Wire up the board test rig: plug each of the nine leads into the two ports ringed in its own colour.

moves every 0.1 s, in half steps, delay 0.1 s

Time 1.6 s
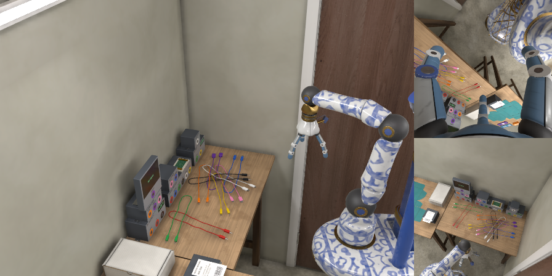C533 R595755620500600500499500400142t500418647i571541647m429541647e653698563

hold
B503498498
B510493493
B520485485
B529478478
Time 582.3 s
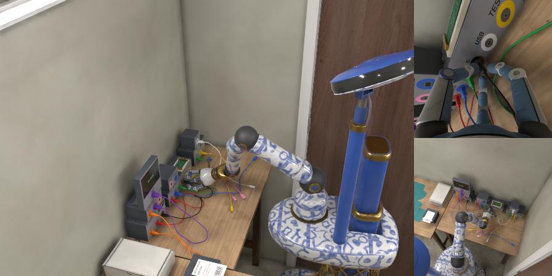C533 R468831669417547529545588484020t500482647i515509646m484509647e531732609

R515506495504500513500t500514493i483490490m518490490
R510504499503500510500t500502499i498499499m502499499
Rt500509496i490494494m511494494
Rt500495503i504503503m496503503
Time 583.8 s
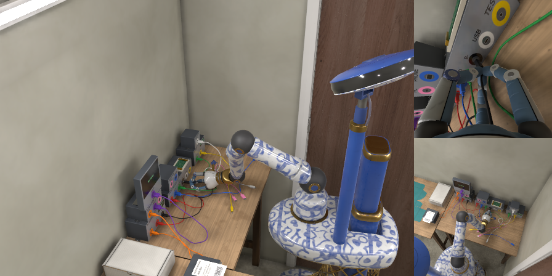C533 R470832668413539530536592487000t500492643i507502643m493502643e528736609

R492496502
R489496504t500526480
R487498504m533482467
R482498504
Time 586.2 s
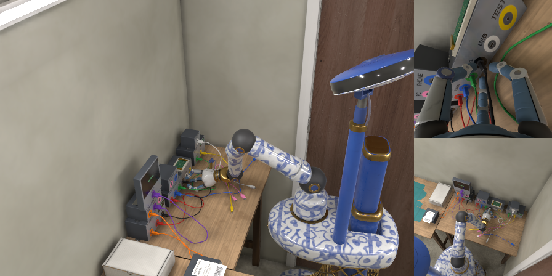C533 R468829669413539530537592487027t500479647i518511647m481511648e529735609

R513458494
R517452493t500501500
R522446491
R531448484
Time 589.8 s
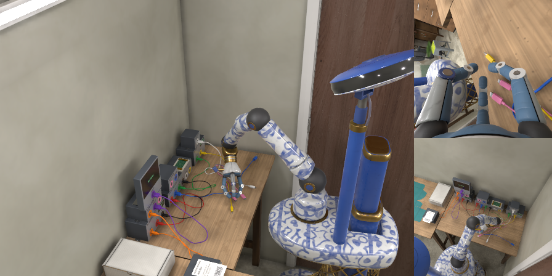C533 R519823633504566425497575566023t500481647i517510647m483510647e545723630

R492528473502502499500
R487534466
R488532468
R493528477
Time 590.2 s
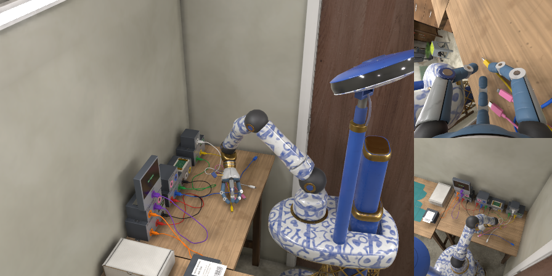C533 R517828628503567426498574567023t500481647i517510647m483510647e543724629

R498522488
R499518496
R499514498
hold
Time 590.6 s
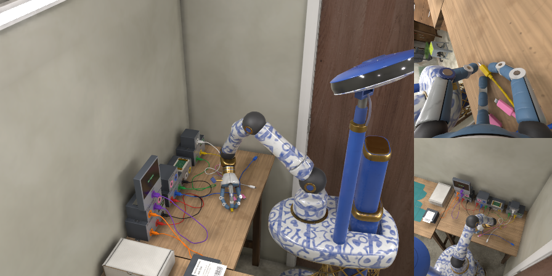C533 R517833625503567426498574567022t500481647i517509647m483509647e541727629

hold
Ri500502500m499502500
Ri500503500m499503500
R500502500t500503500i497501500m503500500
R500504500t500505500i496500501m504499501
Rt500505500
R500506500t500505500i495499500m505499500
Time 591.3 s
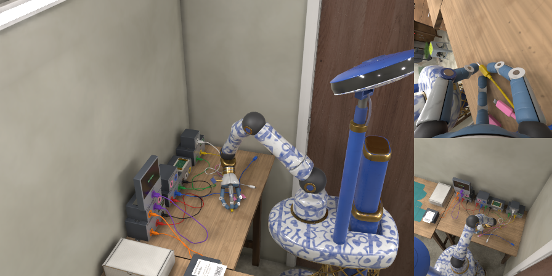C533 R517834625503567426498574567017t500483647i515507646m485507646e540727629

Rt500505500i495499500m505499500
R500506500t500505500i495500500m505499500
Rt500505500i499503500m501503500
R501506497t500505500
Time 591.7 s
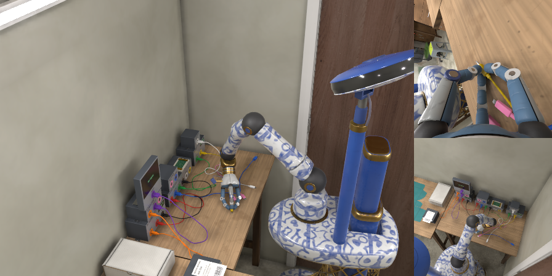C533 R517834626503567426498574567008t500489647i512503647m488503647e540728630

Rt500504498i493500498m507500498
Rt500509494i485496493m515495493
Rt500514491i478492488m521491488
R499504498t500515490i478492486m522491486
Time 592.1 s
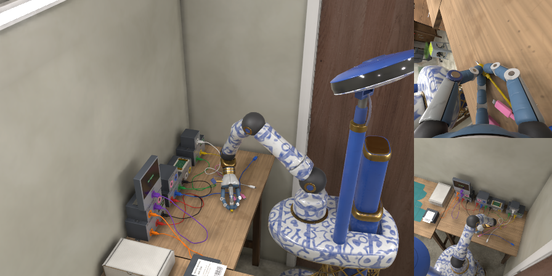C533 R517834625503567426498574567005t500491647i512503646m489503646e540728630

Ri478492487
R500496500503500501500t500514492
R500488500
R501480502t500511494i478492486m522492486
R499474504
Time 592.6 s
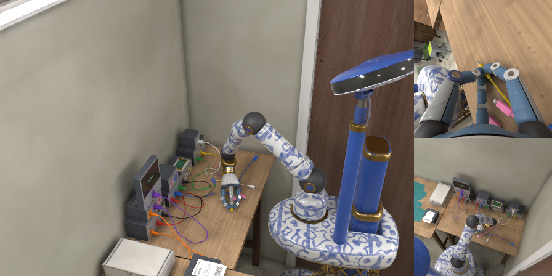C533 R517833625503568426497574568001t500496644i511503646m490502646e541727629

R498470507
R501470508
R501476508t500508495i477492485m523492485
R500482506
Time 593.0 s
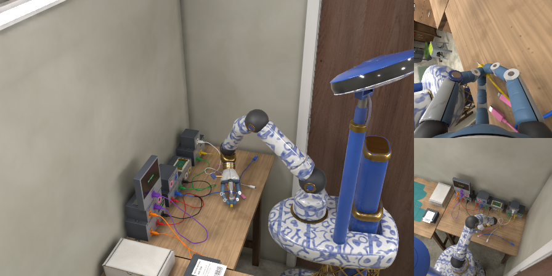C533 R517827627503568426497574568001t500496644i511503646m490503646e543724628

R499490503
R500496500
R500498500
hold
hold
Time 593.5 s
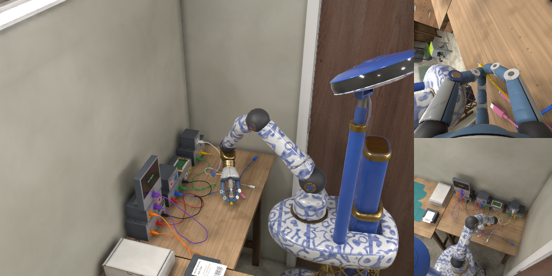C533 R516825627503568426497574568001t500496644i511503646m490503646e544723628

hold
R500490500500508500500t500507496i476493485m523493485
R498480501498518501500
R497474503498530501500
R495476504497540499500
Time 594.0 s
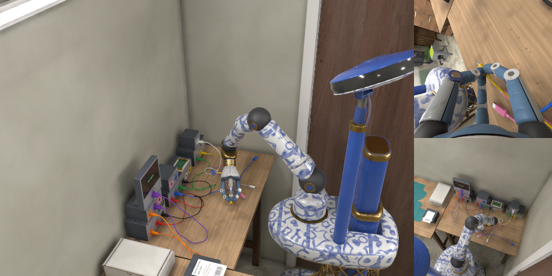C533 R516823627498567426501574567001t500496644i511503646m490503646e546721628

R493476504499550498500e536466487
R493476504500558500500e542462480
R490476509500562500500
R490478516498562501500t500506497i476494485m524494485
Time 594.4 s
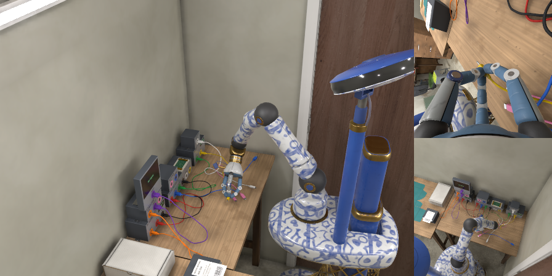C533 R514818628473567431524574562001t500496644i511503646m490503646e554714625

R488480523500560500500
R486480528500562500500
R485482532499560498500i475494485
R484484536499560498500i475494484
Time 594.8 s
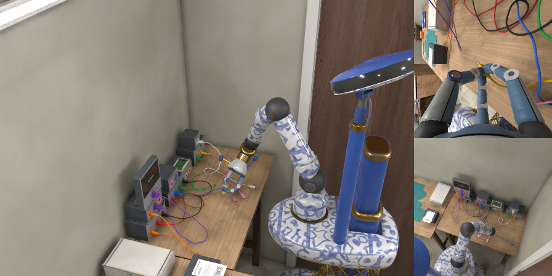C533 R511814633446566449548575545002t500496644i511503646m490503646e564707621

R481484540501562497500
R480484542501562497500t500506497
R479486547499562498500m525494484
R476488552499562498500
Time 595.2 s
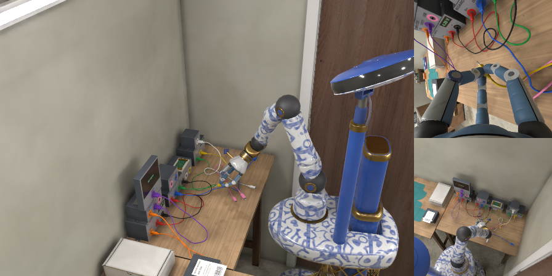C533 R506811642430567476564574520002t500496644i511503646m490503646e573702616

R473488555501562497500t500505498
R471490560501562497500i474494484
R464494572501560497500
R457498583503560497500
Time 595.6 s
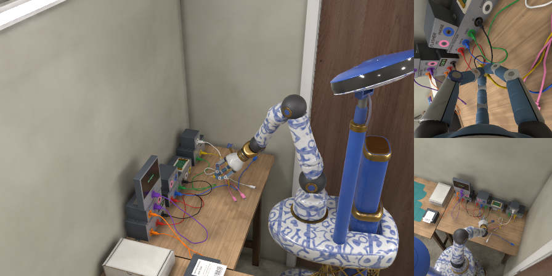C533 R501809655427568508567573490002t500496645i511503646m490503646e577700612

R451506595503554497500
R449516602503546497500t500504498
R448538600506524500500i474493483m526494484
R451558589508500506500
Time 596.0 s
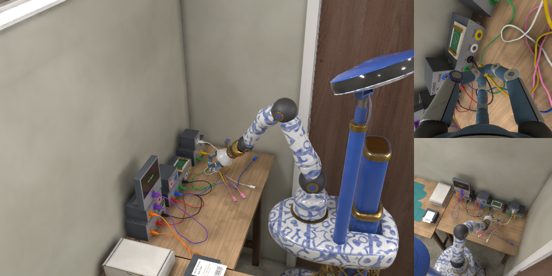C533 R493810674437570535560572465002t500496645i511504646m490503646e566704612

R462570565507478510500
R472568538506466511500
R474558519505468509500
R473544513502476508500t500503498
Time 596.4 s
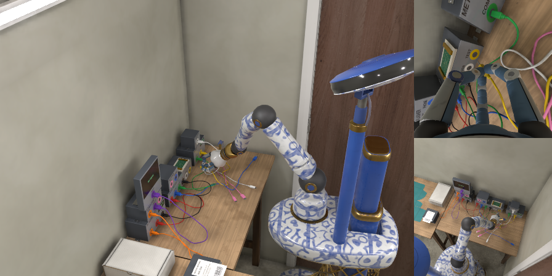C533 R485823688431565531560576473002t500496645i511504646m490503646e549717624

R476528510501486504500m526494483
R482514508501494502500
R488506502
hold
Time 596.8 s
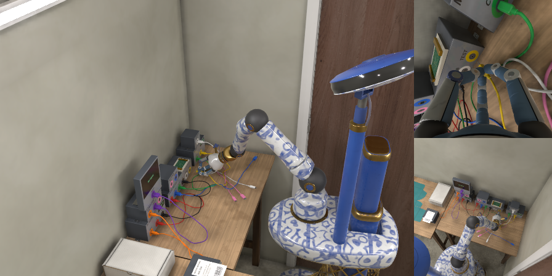C533 R480829690426563524560578481002t500495644i511504646m490503646e543725630

R498500501
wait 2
Rm527494483
R498498501i473494483
R490496501
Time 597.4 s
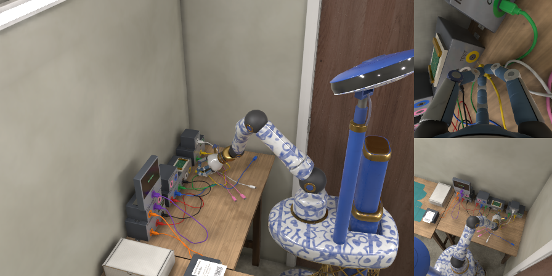C533 R479830690426563524560578481002t500495644i511504646m490503646e543725630

R482494502500502500500t500503499
R484496501i473494482m527495483
hold
hold
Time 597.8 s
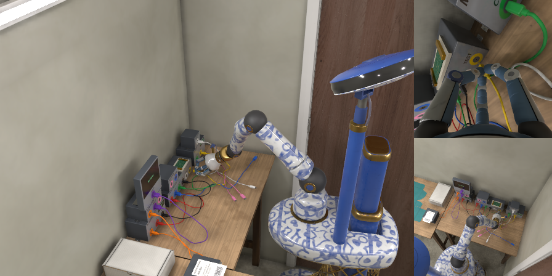C533 R476829691426563524560578481002t500495645i511504646m490503646e542725629

hold
R496500501
R494500502500498500500
R494500502
hold
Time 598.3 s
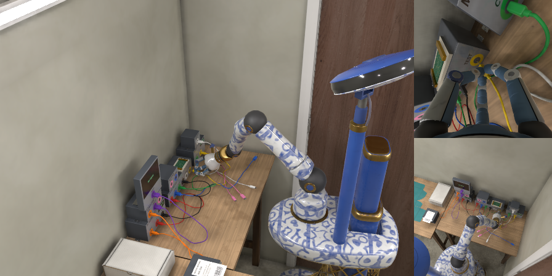C533 R476829691426563524560578481002t500495645i511504646m490504646e542726630

hold
hold
R499498503
R495498504501500502500
R493500504
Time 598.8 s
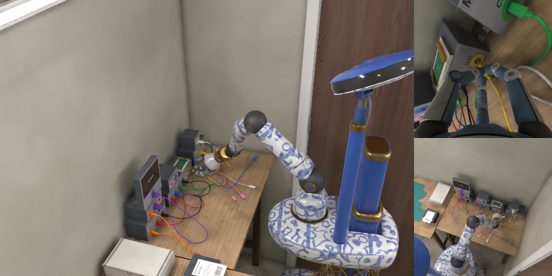C533 R475829691426563524560578481002t500495645i511504646m490504646e542726630

R490502503
R490500503
R490500503
hold
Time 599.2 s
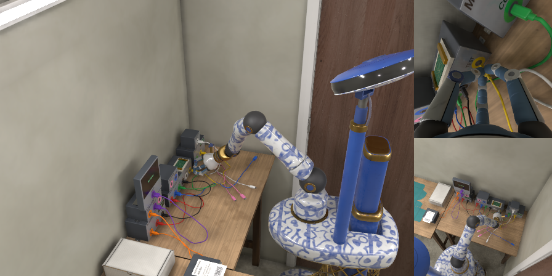C533 R474829692425562524559578481002t500496644i511504646m490504646e541727630

hold
R494500502
R492500502
R492500502
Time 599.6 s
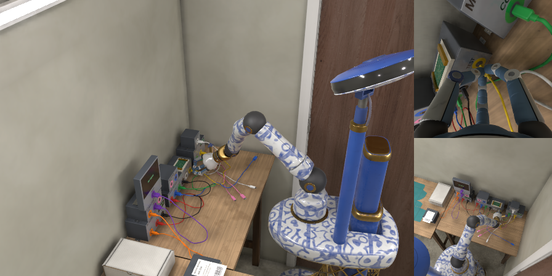C533 R473829692425562524559578481002t500496644i511504646m490504646e541727630

R492500502
R492500502
R490500503
Rm527493482
hold
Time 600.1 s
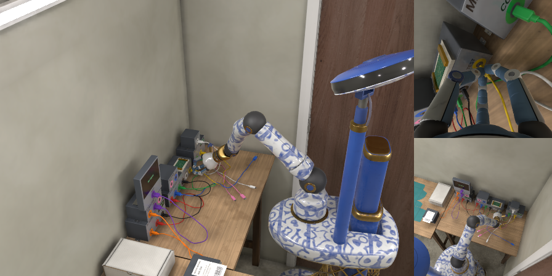C533 R473829692426562524559578481001t500497644i511505646m490505646e541727630

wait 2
Rt500510494i463486468m537486468
R496500499t500512493i466486472m534486472
Rt500504498i487495493m513495493
R497502499t500498500i500501500m499501500
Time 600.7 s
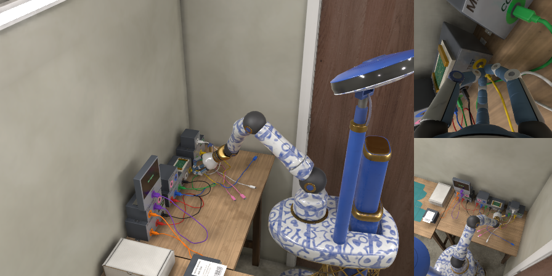C533 R473829692425562524559578481000t500498644i511504646m490504646e541727630

Ri501501500m499501500
R498502501501500502500t500497500i501501500m499501500
R506504498503500510500t500496501i501501500m499501500
R515508493506500519500t500491502i504503500m496503500
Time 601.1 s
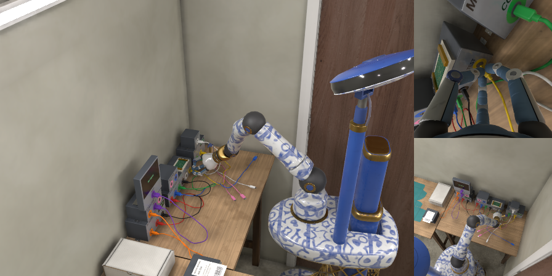C533 R473829692425561524558579482006t500495644i513506646m488506647e541727630

R519512494507502523500t500490502i505504500m495504500
R521512493508502525500t500494502i502502500m499502500
R519510494508502525500i498500500m502500500
R519510494509500522500t500500501
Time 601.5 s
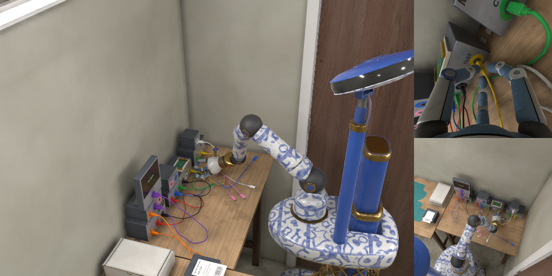C533 R476831691416547528545588486018t500486646i516509646m484509647e538731631

R511506496507500515500t500499500i497499500
hold
R500500500
Rt500503500i498499500m502499500
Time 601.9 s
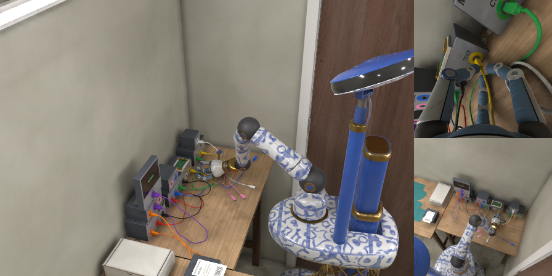C533 R478832690413539529537592489014t500485646i513507646m487508646e536736634

Rt500504500i496498500m504497500
Rt500504500i496498500
Rt500505500i495498500m504497500
Rt500504500i495498500m504498500
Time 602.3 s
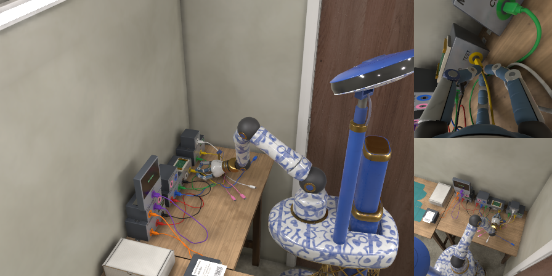C533 R478832690413539529537592489007t500489646i510506647m490506647e536736634

Rt500505500i495498500m504498500
Rt500505500i495497500m505497500
Rt500506499i495497499m506497499
Rt500507499i494496499m502499499
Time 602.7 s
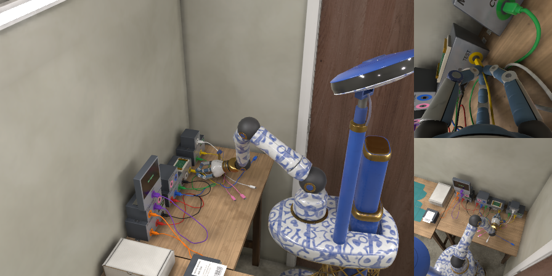C533 R478832690413539529537592489002t500491648i507505648m492505648e536736634

Rt500510495i489493493m511493493
Rt500524485i472483478m528483478
Rt500533475i462477461m539477462
Rt500530479i466479468m535480469
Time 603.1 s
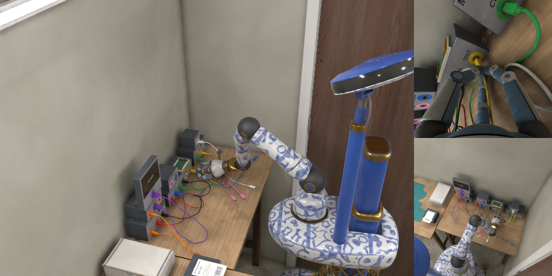C533 R478832690413539529537592489000t500492648i507504648m493505648e536736634

Rt500526483i470482475m530482476
Rt500521487i475485481m525485482
Rt500517490i479488486m520488486
Rt500513493i484491490m515491491
R496498501t500510495i489494494m510494494
R494496502
R490496503
